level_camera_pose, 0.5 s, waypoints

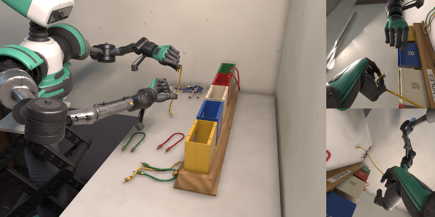R 42 444 1100, 91 11 40, -40 0 92, 11, tips 18 29 106, 18 65 108, 6 44 74, -10 40 66, -22 39 59. L 70 382 1210, 86 49 -15, -9 43 90, 0, tips 19 -36 106, 19 -56 108, 7 -45 63, -10 -43 56, -22 -42 51. Base. Camera 641, 0 42 91, 100 1 0
R511611525591511540460500592011t500500500i500500500m500500500r500500500l500500500 L517595552586549485491543590000t500500500i500500500m500500500r500500500l500500500 B500500500

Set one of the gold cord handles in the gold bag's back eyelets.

R512612529589511545455501589011l500500499 L518584546587535465525530592000t500488494i503514490m500501500r500501500
